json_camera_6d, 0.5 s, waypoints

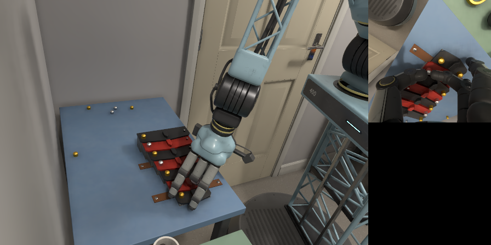R 47 151 745, -25 77 59, -50 42 -76, 6, tips 0 -17 158, 30 94 176, 0 12 160, -30 100 175. Camera 555, 11 -83 -54
{"arm": {"position": [0.047, 0.151, 0.745], "rotation": [0.830, 0.484, -0.276, -0.498, 0.422, -0.757], "gripper": 0.006, "thumb": [0.000, -0.017, 0.158], "index": [0.030, 0.094, 0.176], "middle": [0.000, 0.012, 0.160], "ring": [-0.030, 0.100, 0.175]}}

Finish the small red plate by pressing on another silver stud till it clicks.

{"arm": {"position": [0.046, 0.153, 0.746], "rotation": [0.830, 0.484, -0.276, -0.498, 0.422, -0.757], "gripper": 0.000, "thumb": [0.000, -0.004, 0.150], "index": [0.030, 0.097, 0.175], "middle": [0.000, -0.007, 0.149], "ring": [-0.030, 0.102, 0.174]}}
